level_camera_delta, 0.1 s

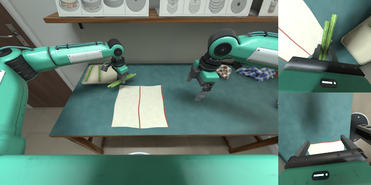R 257 348 314, 0 100 0, 2 0 -100, 110. L -111 438 469, 1 100 1, -64 0 77, 28. Base. Head 0 50. Camera 1293, 0 77 64, 100 0 0

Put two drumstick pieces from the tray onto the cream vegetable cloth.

R500500500 L523503478500517500496 B500500500 E500499
